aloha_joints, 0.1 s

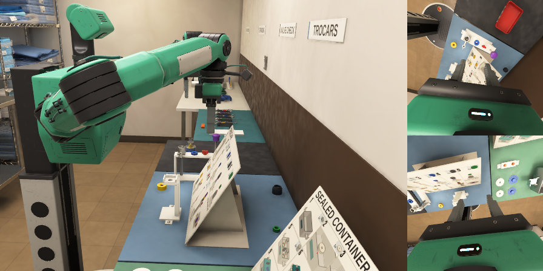R joints 123 54 -99 112 -65 99 -121, 490 -259 372, 0 -1 -100, 0 -100 1, 55. L joints 117 47 -86 123 119 -99 5, 418 174 373, 0 0 -100, 96 28 0, 46. Torso joints 679. Base. Camera 487 -1124 623, -2 95 -31, 100 3 2
[2.049, 0.814, -1.502, 2.140, 2.070, -1.735, 0.091, 0.42, 2.148, 0.940, -1.724, 1.963, -1.143, 1.736, -2.111, 0.50, 0.679, 0.000, 0.000, 0.000]

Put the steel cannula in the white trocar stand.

[1.934, 0.846, -1.464, 2.235, 1.997, -1.711, -0.265, 0.42, 2.148, 0.939, -1.724, 1.964, -1.143, 1.735, -2.109, 0.50, 0.680, 0.000, 0.000, 0.000]
